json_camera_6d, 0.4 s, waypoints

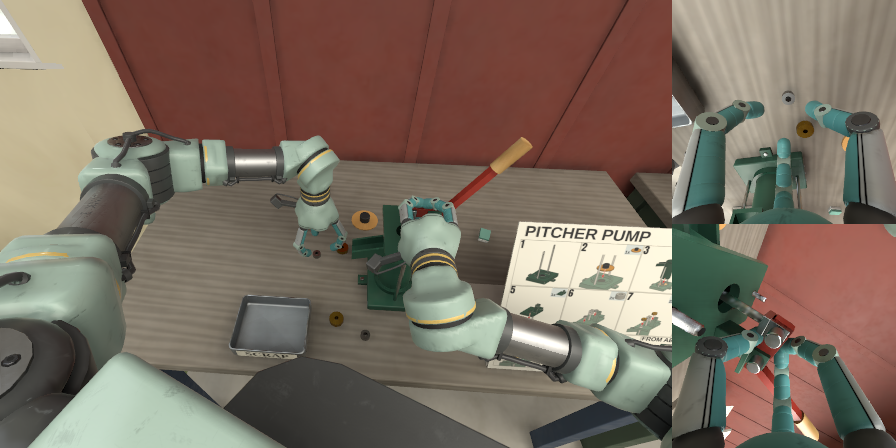R 151 -35 580, 11 -60 79, 2 -80 -60, 11, tips 0 -31 147, 3 0 144, -6 0 143. L -41 44 776, 0 67 75, -27 -72 64, 54, tips 0 36 147, 30 -17 147, -30 -17 147. Base. Head 26 48. Camera 672, 0 -66 -75
{"right": {"position": [0.151, -0.035, 0.580], "rotation": [-0.994, -0.081, 0.077, 0.018, -0.798, -0.603], "gripper": 0.011, "thumb": [0.000, -0.031, 0.147], "index": [0.003, 0.000, 0.144], "middle": [-0.006, 0.000, 0.143]}, "left": {"position": [-0.041, 0.044, 0.776], "rotation": [-0.962, 0.206, -0.180, -0.274, -0.717, 0.641], "gripper": 0.054, "thumb": [0.000, 0.036, 0.147], "index": [0.030, -0.017, 0.147], "middle": [-0.030, -0.017, 0.147]}, "base": [0.000, 0.000, 0.000], "head": [0.454, 0.837]}

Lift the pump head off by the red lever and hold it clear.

{"right": {"position": [0.152, -0.077, 0.532], "rotation": [-0.993, -0.080, 0.085, 0.017, -0.819, -0.573], "gripper": 0.026, "thumb": [0.000, 0.005, 0.128], "index": [-0.027, -0.015, 0.113], "middle": [0.024, -0.013, 0.115]}, "left": {"position": [-0.014, -0.004, 0.672], "rotation": [-0.924, 0.289, -0.252, -0.383, -0.689, 0.615], "gripper": 0.092, "thumb": [0.000, 0.054, 0.147], "index": [0.047, -0.027, 0.146], "middle": [-0.047, -0.027, 0.147]}, "base": [0.000, 0.000, 0.000], "head": [0.454, 0.837]}
